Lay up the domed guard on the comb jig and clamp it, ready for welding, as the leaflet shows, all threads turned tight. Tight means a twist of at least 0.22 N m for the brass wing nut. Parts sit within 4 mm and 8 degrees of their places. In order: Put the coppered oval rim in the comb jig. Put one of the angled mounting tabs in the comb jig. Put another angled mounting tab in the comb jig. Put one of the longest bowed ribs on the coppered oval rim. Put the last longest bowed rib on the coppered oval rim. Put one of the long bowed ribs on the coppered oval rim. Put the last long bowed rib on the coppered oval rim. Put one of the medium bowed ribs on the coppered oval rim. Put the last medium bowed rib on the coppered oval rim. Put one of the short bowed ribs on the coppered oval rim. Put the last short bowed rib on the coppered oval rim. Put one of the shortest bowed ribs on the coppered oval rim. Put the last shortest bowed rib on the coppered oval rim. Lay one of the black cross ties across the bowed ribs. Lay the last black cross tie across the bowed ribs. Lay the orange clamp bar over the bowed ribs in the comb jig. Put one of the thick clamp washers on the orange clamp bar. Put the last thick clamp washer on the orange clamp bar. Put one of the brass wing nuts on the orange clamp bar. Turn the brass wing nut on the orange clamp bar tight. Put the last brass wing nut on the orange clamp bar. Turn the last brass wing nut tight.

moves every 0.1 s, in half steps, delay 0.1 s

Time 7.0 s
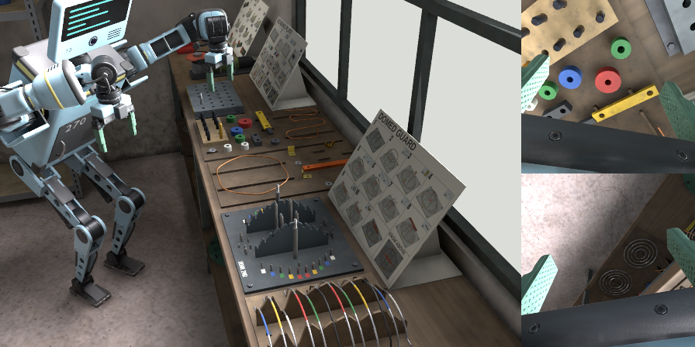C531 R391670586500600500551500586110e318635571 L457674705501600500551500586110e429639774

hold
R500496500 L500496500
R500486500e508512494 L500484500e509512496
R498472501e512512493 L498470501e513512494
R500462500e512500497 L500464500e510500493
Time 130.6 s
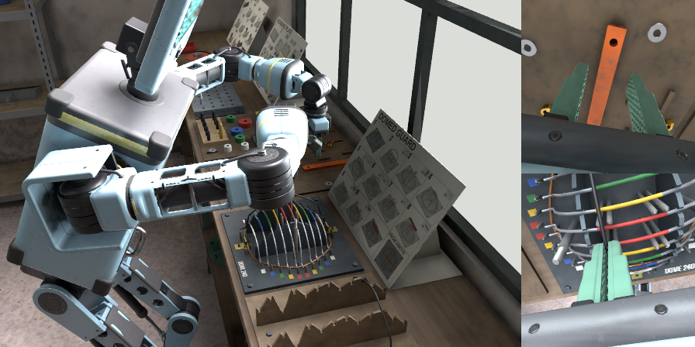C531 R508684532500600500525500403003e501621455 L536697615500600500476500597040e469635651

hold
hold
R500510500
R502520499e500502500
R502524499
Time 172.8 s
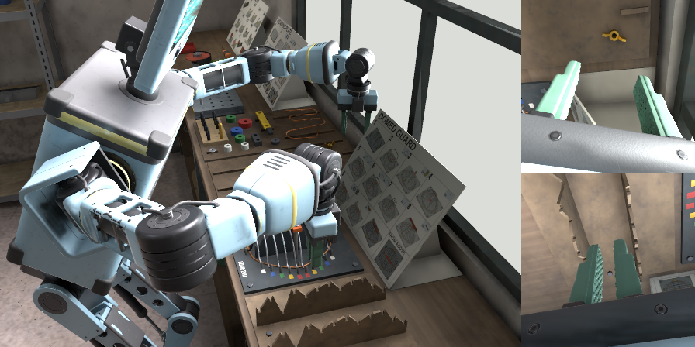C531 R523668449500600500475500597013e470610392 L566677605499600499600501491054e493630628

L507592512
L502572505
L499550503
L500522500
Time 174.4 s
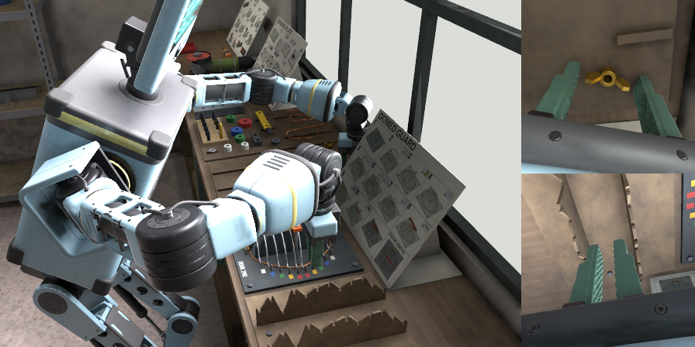C531 R523668449500600500475500597013e470610392 L567711604500600500599500489054e494644625

L500500500500502500460
L500500500500500500460
L499500498500500500460
L500498500500500500490
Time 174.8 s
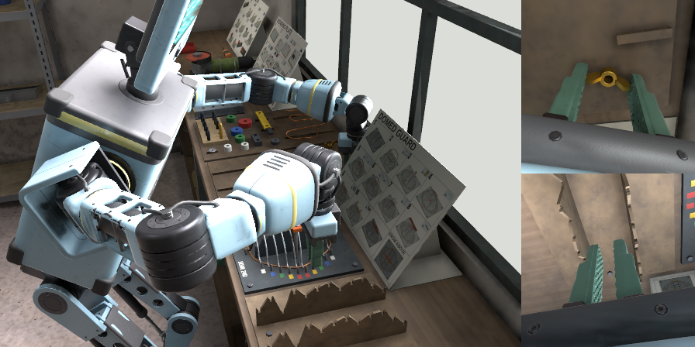C531 R523668449500600500475500597013e470610392 L567711604500600500599500488040e494644625

L500484500500500500490
L500462500500500500490
L499436498e499466512
L498414496e497456512
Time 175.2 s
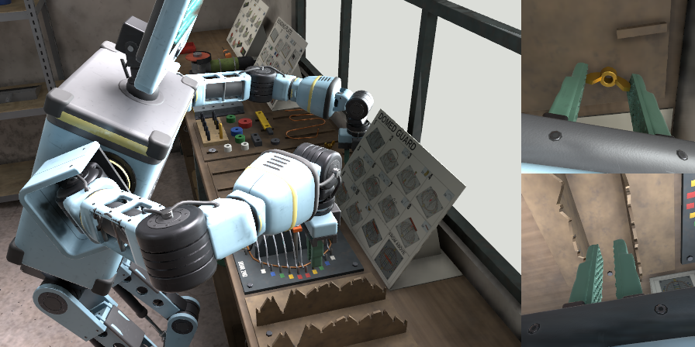C531 R523668449500600500475500597013e470610392 L567705604500600500599500488040e494643626

L494402496e498454510
L491396489500500500500
L484398483
L473404475
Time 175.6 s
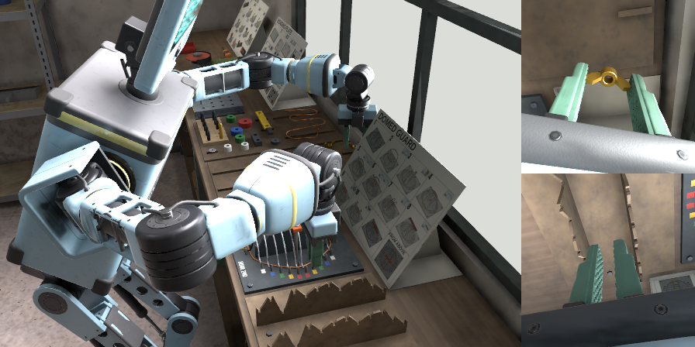C531 R523667449500600500475500597013e470610392 L565684602500600500599500488040e493633628

L458420459500492500500
L445444444501486502500
L433470433501484502500e489486514
L428492425501486502500e487492515
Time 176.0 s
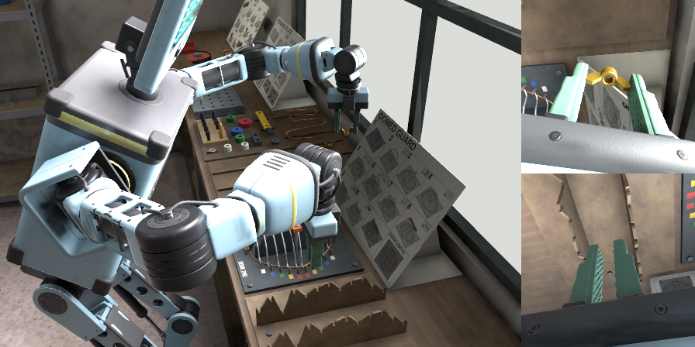C531 R523668449500600500475500597013e470610392 L555668592501600500600499495040e491627631

L425502424498488501500
L425502424498488501500
L425502424499486503500
L424504422499486503500
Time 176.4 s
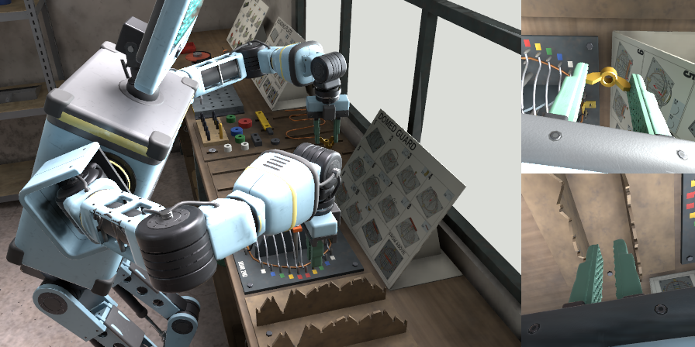C531 R523668449500600500475500597013e470610392 L539668576501600500600499505040e489626633

L424504422499484503500e511496486
L424506422500482500500e519492474
L424510422500482500500e522496471
L426514426499482503500
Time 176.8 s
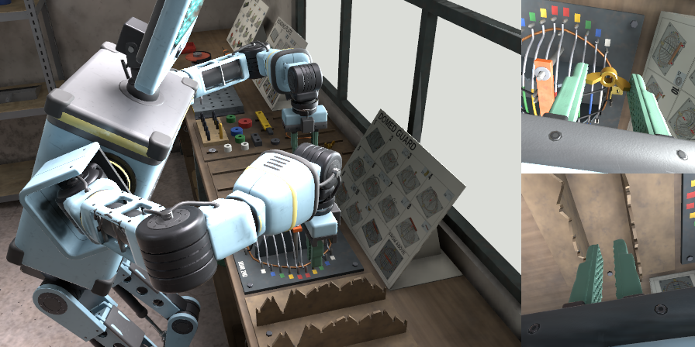C531 R523668449500600500475500597013e470610392 L523669559501600501598499518040e492625629

L430520430499488503500
L438530438
L457532458
L479530477
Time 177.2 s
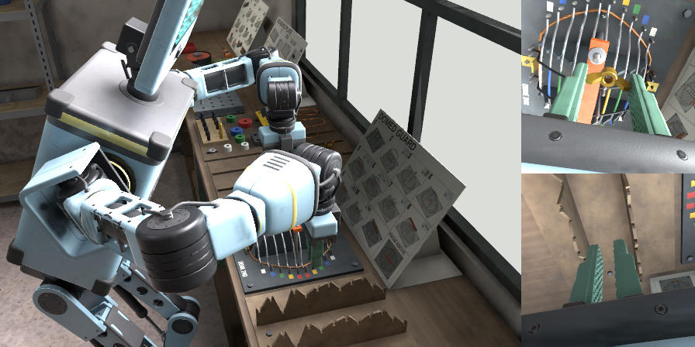C531 R523668449500600500475500597013e470610392 L509674545500600501597500524040e498627621

L492520492
L497506499
hold
hold
hold
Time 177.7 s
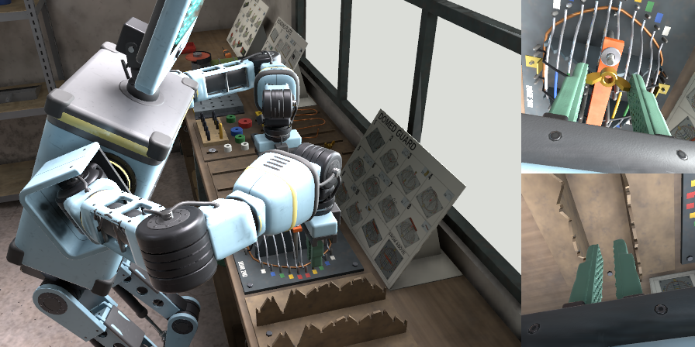C531 R523668449500600500475500597013e470610392 L507677543500600500597500524040e499629619

L500504504
L500506509
L498508510
L499508507
L499510503
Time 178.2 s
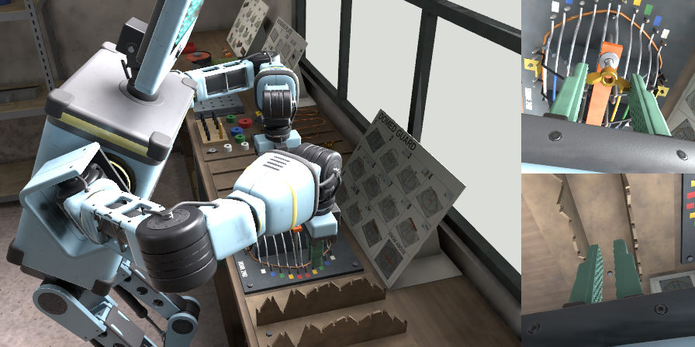C531 R523668449500600500475500597013e470610392 L507678544500600500597500524040e498630620

L499510503
L499512503
L500512500
L500510500
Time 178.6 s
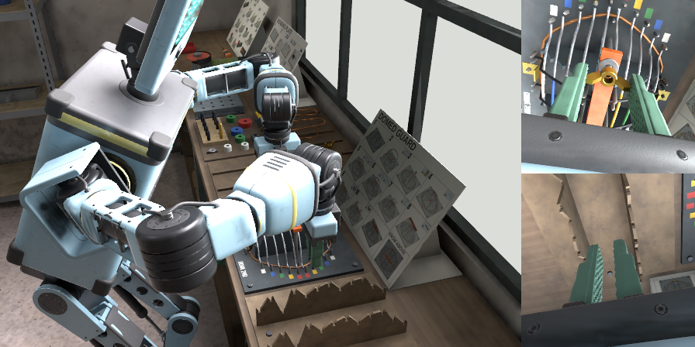C531 R523668449500600500475500597013e470610392 L507681545500600500597500524040e498631621

hold
hold
L500500500499500498512
hold
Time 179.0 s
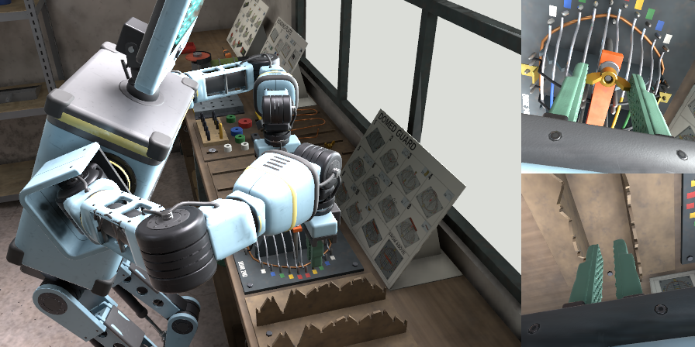C531 R523668449500600500475500597013e470610392 L507682545500600500597500524040e498632621

hold
hold
hold
L498496510
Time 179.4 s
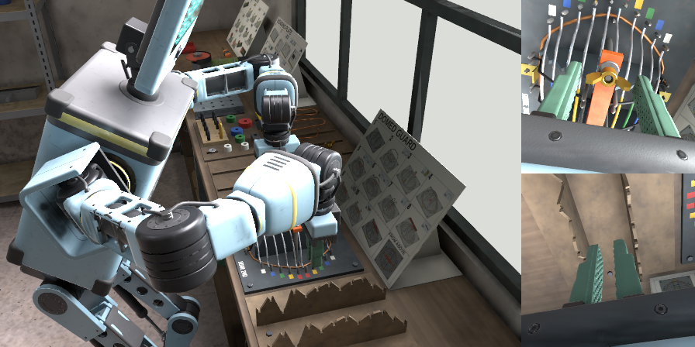C531 R523668449500600500475500597013e470610392 L507682545500600500597500524052e498632621

L494490522
L487490519
L478496505e495490509
L488500483500494500500
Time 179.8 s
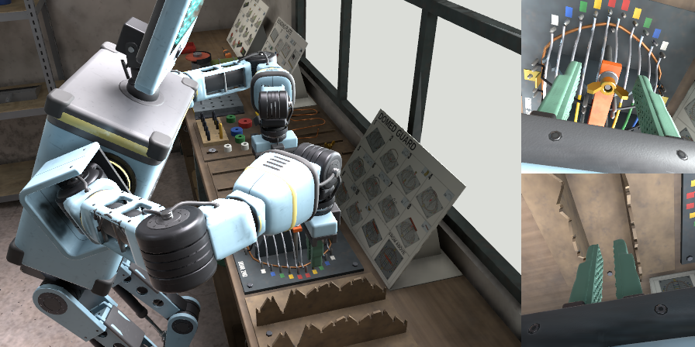C531 R523667449500600500475500597013e470610392 L504680548501600500597500524052e496631624

L505500461502486499500
L504502450500484500500
L493500449500482500500
L474500461500482500500
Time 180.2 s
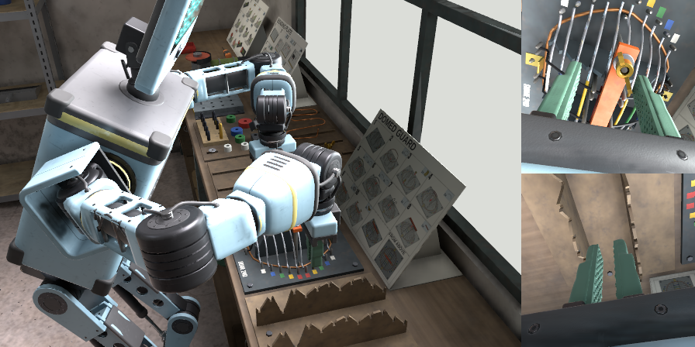C531 R523668449500600500475500597013e470610392 L504681540501600500594499534053e500630618

L459500481500482500500
L457502506498482501500
L466502526498482501500
L485500540500482500500
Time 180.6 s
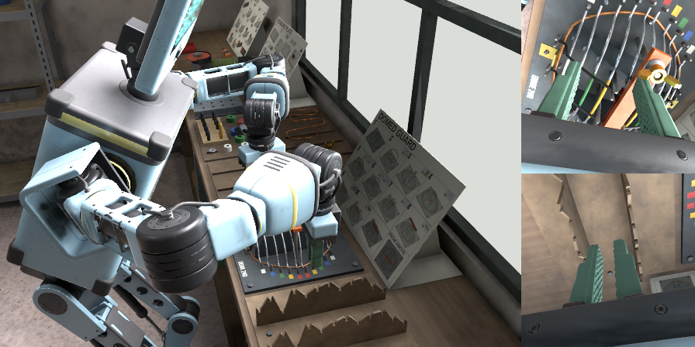C531 R523668449500600500475500597013e470610392 L496681538501600500589499546053e502630614

L500500544501482502500
L522500536501480502500
L544502520500480500500
L549502498502482499500e503494497
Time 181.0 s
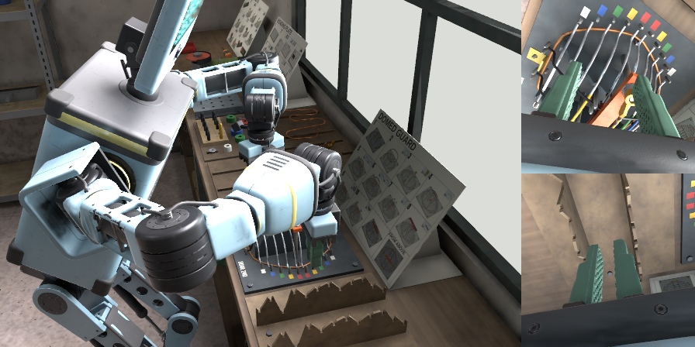C531 R523667449500600500475500597013e470610392 L498681545500600500581500558052e498631622

L545500474502482499500
L531498456500482500500
L517500449499482498500
L493500455499482498500
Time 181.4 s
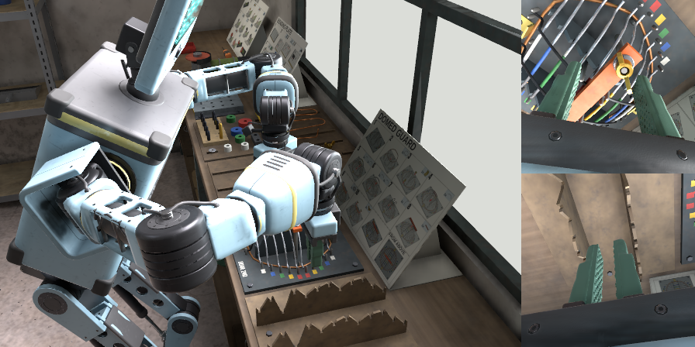C531 R523668449500600500475500597013e470610392 L506681540500600500572500569053e500630617

L469500465500482500500
L459500485500482500500
L458500508500482500500
L469500529498482501500
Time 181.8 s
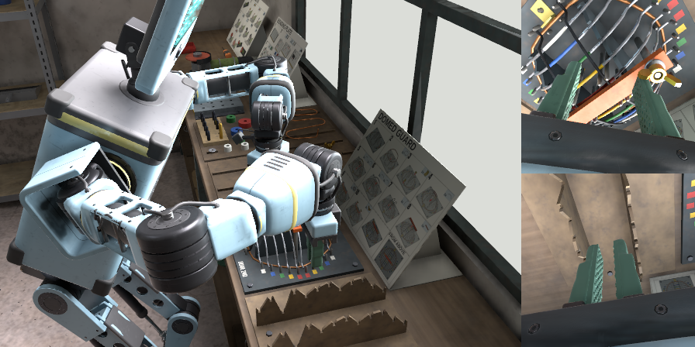C531 R523668449500600500475500597013e470610392 L500681534501600501562499579053e503630610

L481502541498482501500
L503502542500480500500
L529500535501480502500
L545500517501482502500e491494515
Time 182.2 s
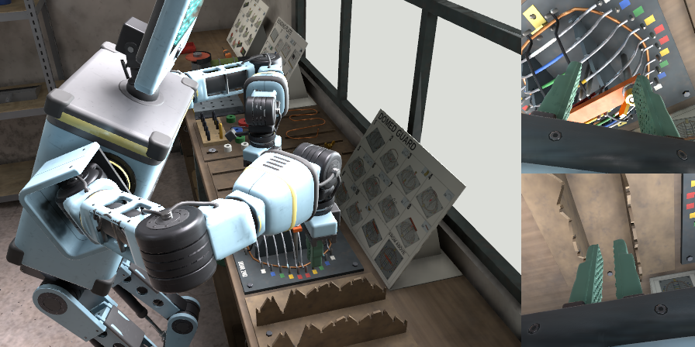C531 R523667449500600500475500597013e470610392 L499681542501600499550500586052e500630618

L551502497502482499500
L546500475502482499500
L537500460500482500500
L515500454500482500500
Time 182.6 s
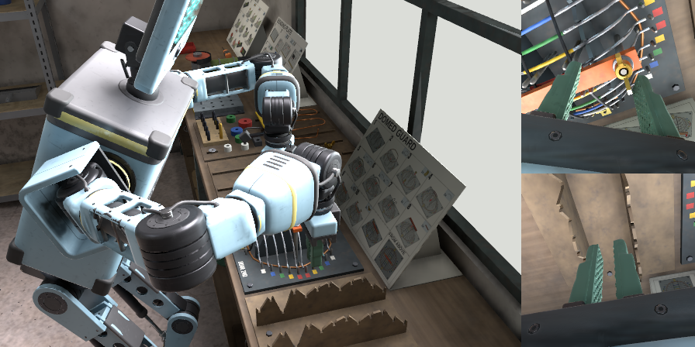C531 R523668449500600500475500597013e470610392 L508681540500600500538500593053e500630617

L489500455499482498500
L469500470499482498500
L459500492500482500500
L458500514500482500500
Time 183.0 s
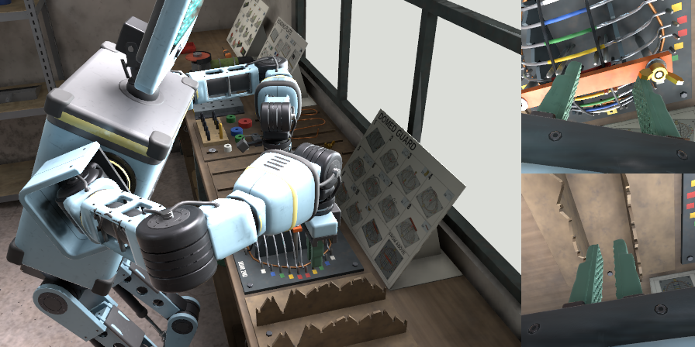C531 R523668449500600500475500597013e470610392 L506681533501600500524499597053e504630609

L465500529498482501500
L485502540498482501500
L509502546501482502500e479494546
L531502536503482501500
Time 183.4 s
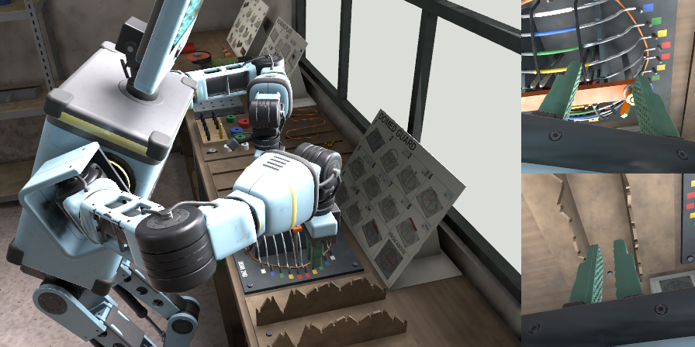C531 R523668449500600500475500597013e470610392 L501681539501600499511501599052e501630615

L548500516500480500500
L552500494500480500500
L551500482500482500500
L533500466500482500500
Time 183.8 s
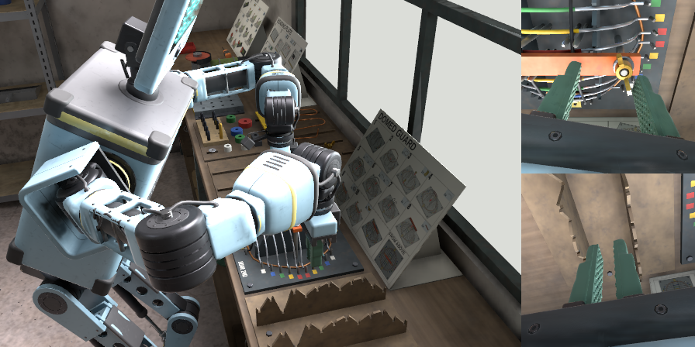C531 R523667449500600500475500597013e470610392 L510681541501600500496500600053e500630618

L510500454500482500500
L484500459500482500500
L467500475500482500500
L458500494499482498500
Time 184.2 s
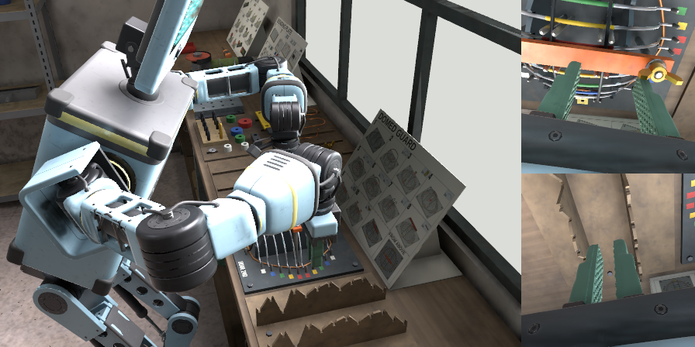C531 R523668449500600500475500597013e470610393 L511681533500600500483500598053e503630610

L457500510500482500500
L469500529500482500500
L489500544500482500500e481494546
L514502546501482502500
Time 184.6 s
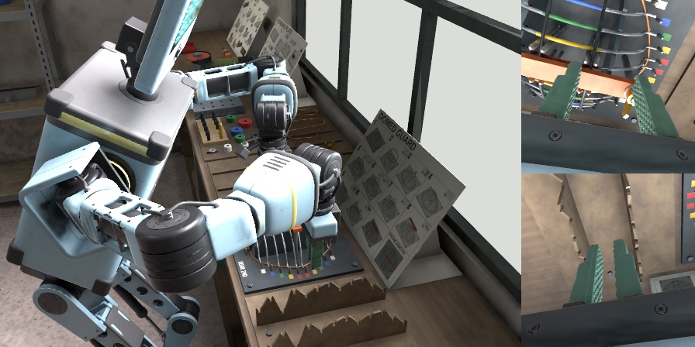C531 R523668449500600500475500597013e470610392 L504681536501600500470501595052e502630612

L534502537501482502500
L525500526500486500500
L503500521
L490500513
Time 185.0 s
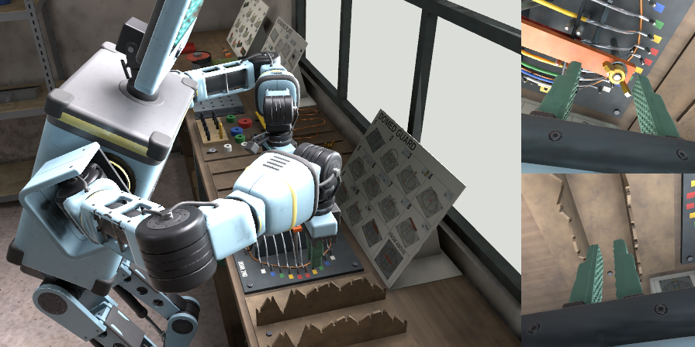C531 R523668449500600500475500597013e470610392 L508682544501600500459501591052e499630620

L493500505
hold
hold
L500500500500500500468
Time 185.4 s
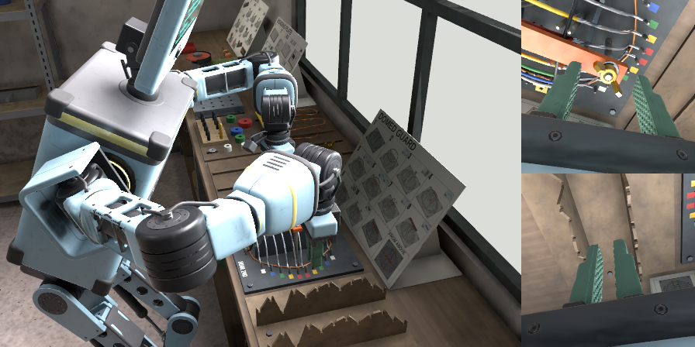C531 R523668449500600500475500597013e470610392 L507682545501600500459501591052e498630621

hold
hold
hold
hold
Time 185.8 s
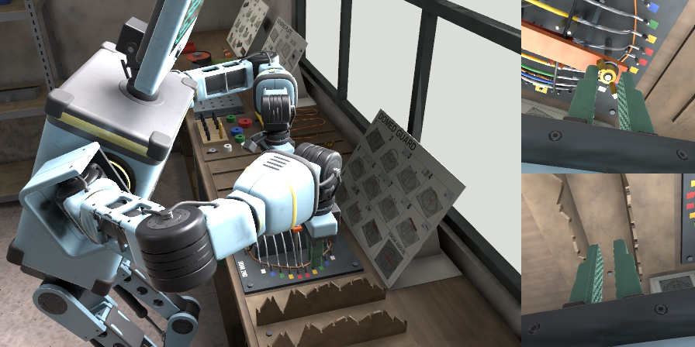C531 R523668449500600500475500597013e470610392 L507682545501600499459501591021e498630621

hold
L500500500500508500500
L500500500500530500500
L500500500500548500497
L500500500500556500509
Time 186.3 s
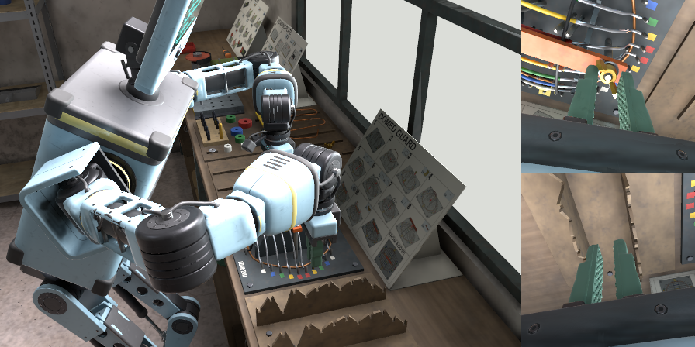C531 R523668449500600500475500597013e470610392 L507682545501600500468501595021e498630621

L500500500500556500500e500496500
L500500500502556499500
L500500500500558500500
L500500500500558500500
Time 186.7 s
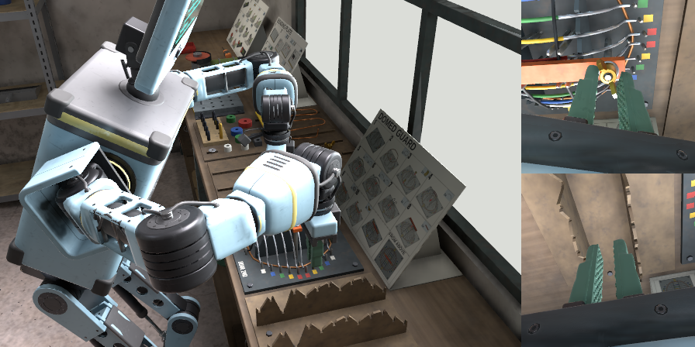C531 R523667449500600500475500597013e470610392 L507682545501600500510500600020e498630621

L500500500500554500500
L500500500500546500500
L500500500500540500500
L500500500500538500500e500494500
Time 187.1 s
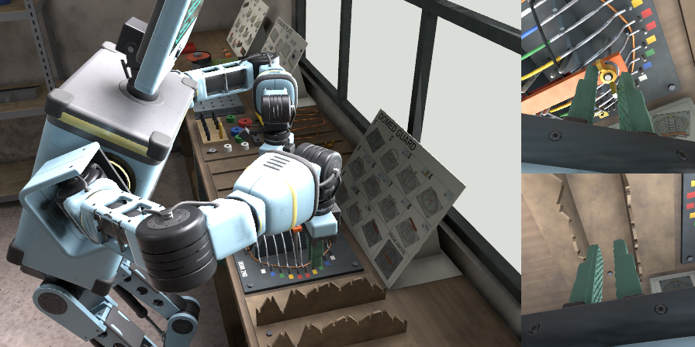C531 R523668449500600500475500597013e470610392 L507682545501600500548500588020e498631621

L500500500500538500500
L500500500500538500500
L500500500500532500500
L500500500500518500500
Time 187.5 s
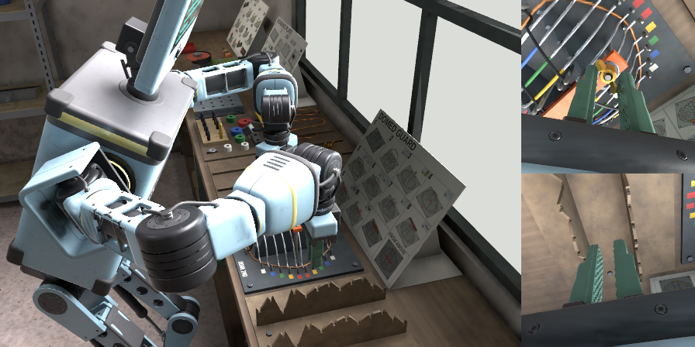C531 R523668449500600500475500597013e470610392 L507682545501600500570500571021e498630621

L500500500500508500500
hold
hold
L500500500500502500531
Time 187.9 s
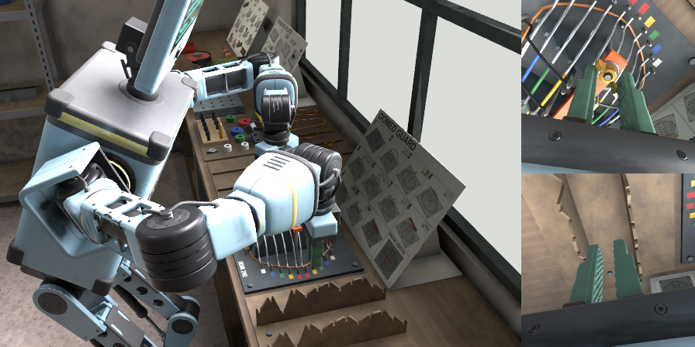C531 R523668449500600500475500597013e470610392 L507682545501600500576500565021e498631621

hold
hold
hold
L500496500
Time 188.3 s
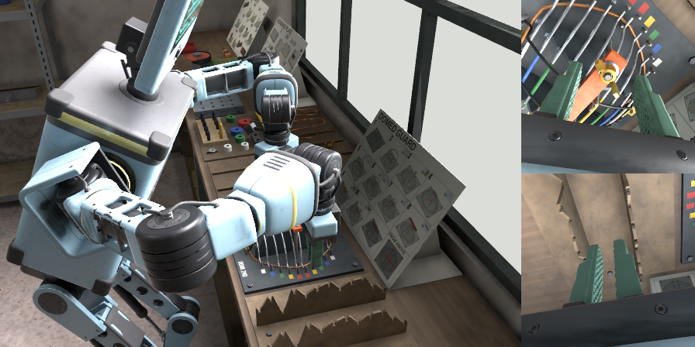C531 R523668449500600500475500597013e470610392 L507682545501600500576500565052e498631621

L502482504
L506470515
L519468544
L530474572
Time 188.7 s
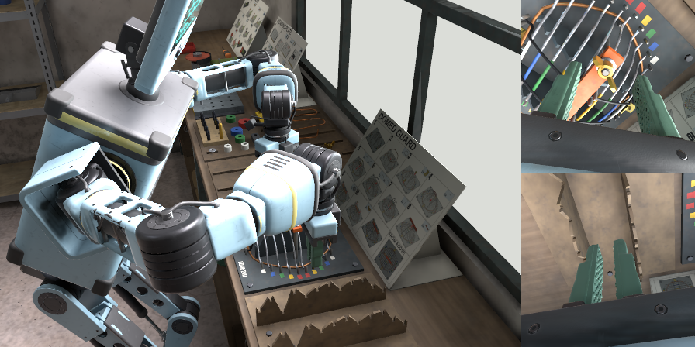C531 R523668449500600500475500597013e470610392 L507678546501600500576499565052e497629622

L537482589500504500500
L540490596500508500500e447494563
L540496596500510500500
L542498595500508500500
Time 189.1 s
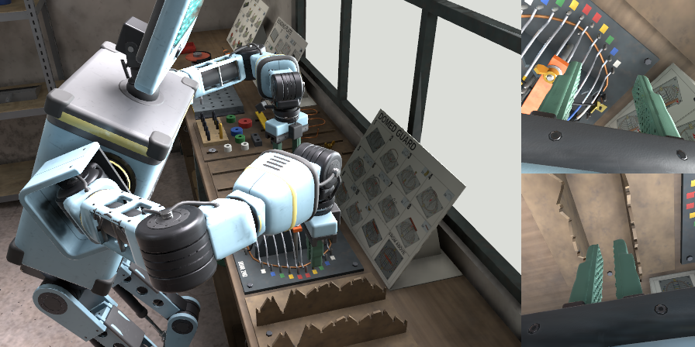C531 R523668449500600500475500597013e470610392 L515674564501600500578500562052e487628636

L540500596503508501500
L541500598502508499500
L541500598500506500500
L540500596500506500500e467496523
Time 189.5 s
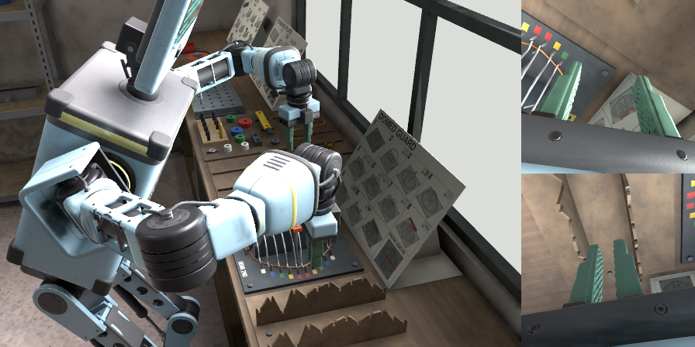C531 R523668449500600500475500597013e470610392 L523674586500600500582500557052e476629646

L542500595502506499500
L542500595502506499500
L540504596500508500500
L540508596501508497500
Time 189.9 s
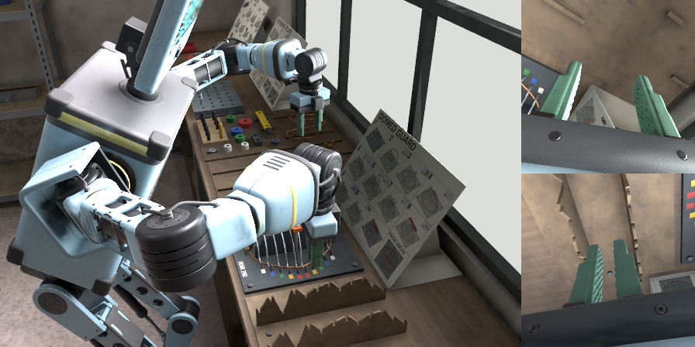C531 R523668449500600500475500597013e470610392 L532674607500600500585500553052e470629650

L542512595502510499500
L541516593502510499500
L541522593502508499500e503500497
L539530592500506500500e510500493
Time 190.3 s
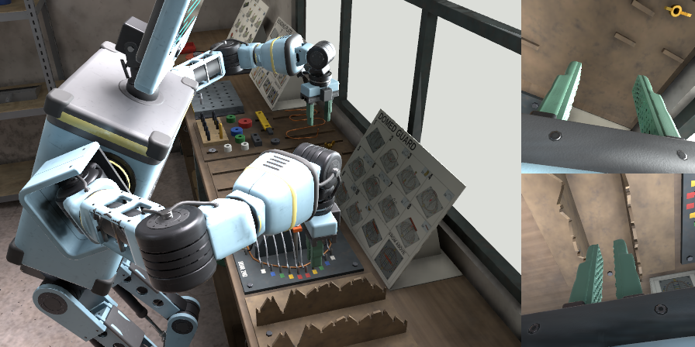C531 R523668449500600500475500597013e470610392 L541676628500600500588500547052e468630651

L536542587500504500500
L534556577
L528564560
L519572542
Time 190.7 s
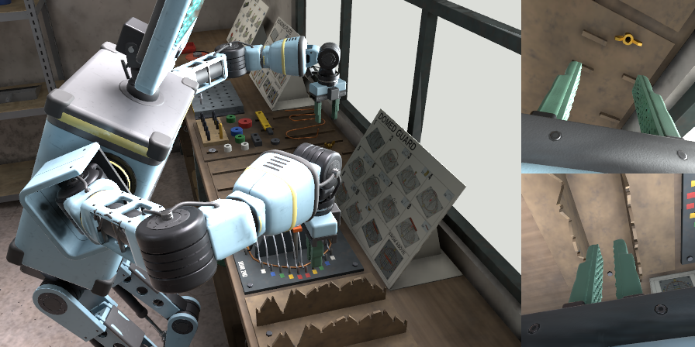C531 R523668449500600500475500597013e470610392 L548685647499600499590501545052e472632649

L512560521
L505540507
L500518500
L500506500
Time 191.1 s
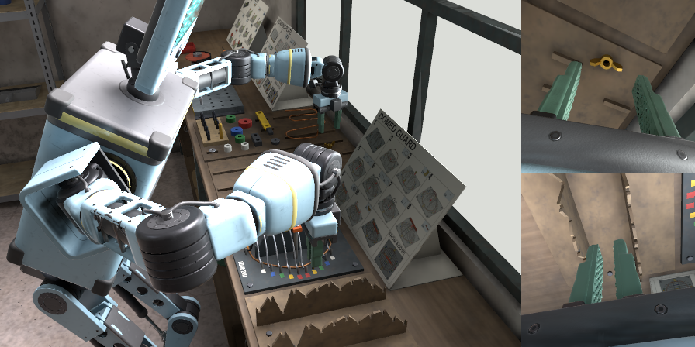C531 R523668449500600500475500597013e470610392 L551697653499600500590501545052e475637646

hold
hold
L503512492
L505526487
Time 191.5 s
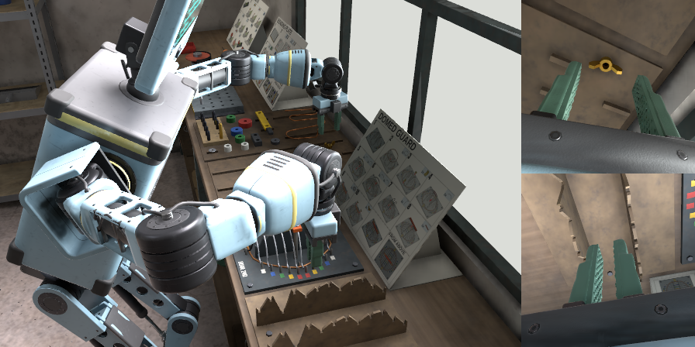C531 R523668449500600500475500597013e470610392 L551698653500600500590500545052e475637647

L505540487
L503546492499500498500
L501540497
L500528500
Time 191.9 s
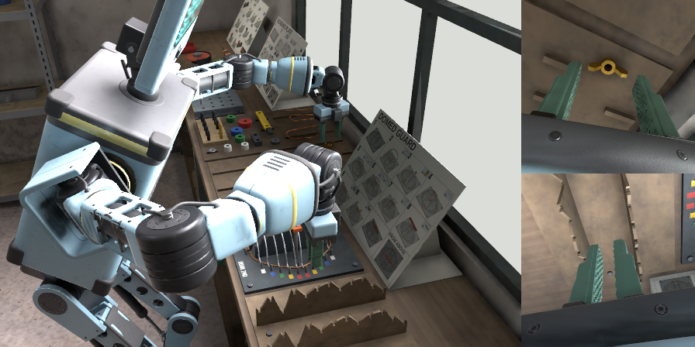C531 R523668449500600500475500597013e470610392 L552706651500600500590500544052e476640645

L500514500
L500504500
hold
hold
L500500500500500500460
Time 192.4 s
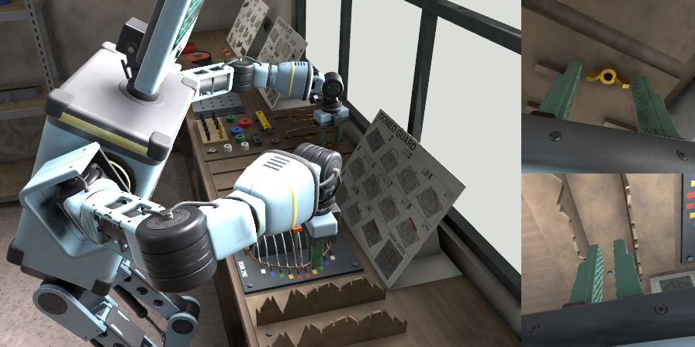C531 R523668449500600500475500597013e470610392 L552709651500600500590500544052e476642645

L500500500500500500460
L500500500500500500460
L500500500500500500490
L499490498500500500490e501488502
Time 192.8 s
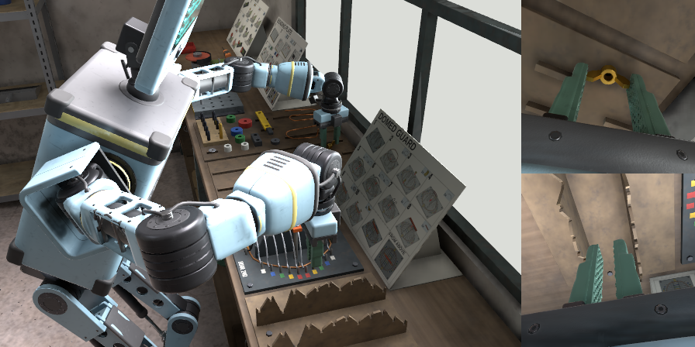C531 R523668449500600500475500597013e470610392 L552709651500600500590500544040e476642645

L499474498500500500490
L499450494
L497430484
L493418464
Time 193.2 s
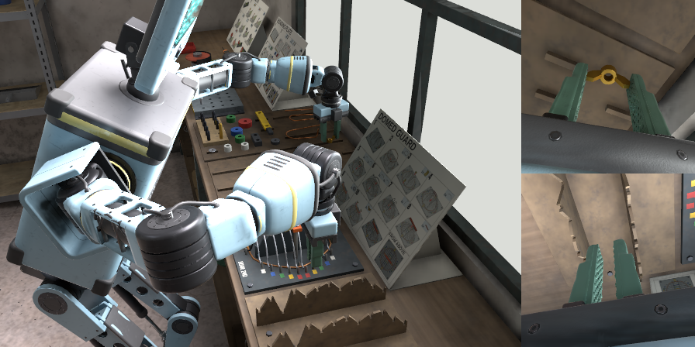C531 R523668449500600500475500597013e470610392 L552702650501600500590500545040e476639646

L488420442
L482430425
L480444415
L479456407e502482499
